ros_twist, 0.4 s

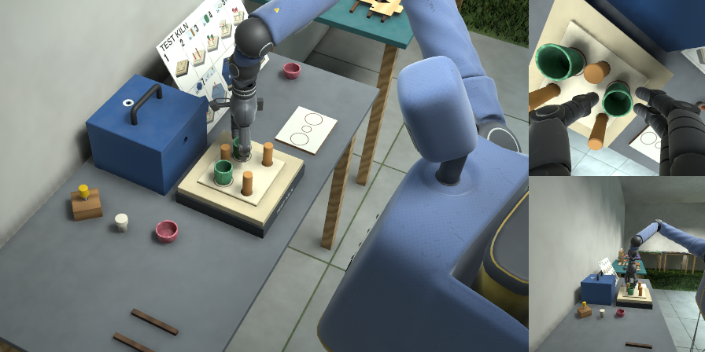R 644 -122 913, -1 1 -100, 73 -69 -1, 60, tips 0 -42 177, 15 40 178, -15 40 178. Base. Camera -203 842 2164, 42 -54 -73, -75 -66 5

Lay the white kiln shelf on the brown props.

twist: {linear: {x: -0.002, y: -0.002, z: 0.073}, angular: {x: 0.01, y: 0.00, z: -0.10}}
gripper: {position: 0.060}
thumb: {thumb_x: 0.000, thumb_y: 0.000, thumb_z: 0.000}
index: {index_x: 0.000, index_y: 0.000, index_z: 0.000}
middle: {middle_x: 0.000, middle_y: 0.000, middle_z: 0.000}
cmd_vel: {linear: {x: 0.000, y: 0.000}, angular: {z: 0.000}}
